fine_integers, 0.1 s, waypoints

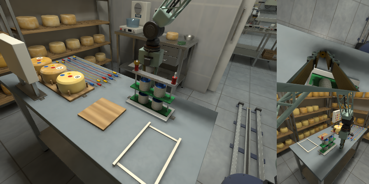R 885 58 28, 0 0 -100, -98 -18 0, 28. Base. Camera 529 717 496, 45 -70 -56, -82 -57 6
88531,5773,2812,24103,-20142,-2,2829,0,0,0

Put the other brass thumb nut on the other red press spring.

88531,5773,7812,25074,-18968,47,2286,1,-16,3
